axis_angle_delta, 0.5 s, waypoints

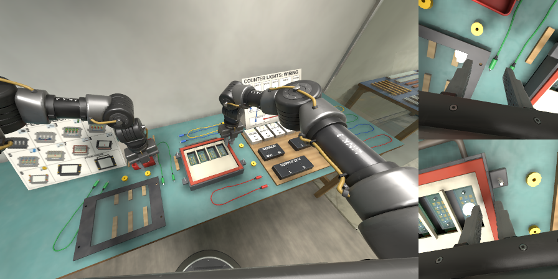R 641 -131 942, 0 -1 -100, 30 -96 1, 21. L 503 234 975, 0 -2 -100, 45 -90 2, 48. Base. Camera 130 -5 1532, 67 -3 -74, -5 -100 0

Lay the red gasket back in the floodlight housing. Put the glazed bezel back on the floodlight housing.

right position: -5.6 7.0 3.3; rotation: 0.07 0.03 -1.00 29.9; gripper: 4.9
left position: -3.8 8.4 -0.1; rotation: -0.10 0.03 0.99 27.4
base: 0.0 0.0 0.0
